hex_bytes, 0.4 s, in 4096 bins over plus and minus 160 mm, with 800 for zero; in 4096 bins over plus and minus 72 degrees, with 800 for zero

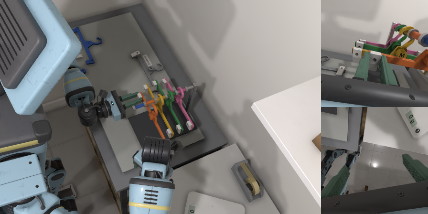R 50 991 335, -1 100 0, 77 1 -64, 110. L -4 1106 699, 90 0 43, 43 0 -90, 20. Base. Camera 2072, 7 86 51, 100 -8 0

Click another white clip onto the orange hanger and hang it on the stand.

8008008008008008000008446D781280D7F5801FEE800800800
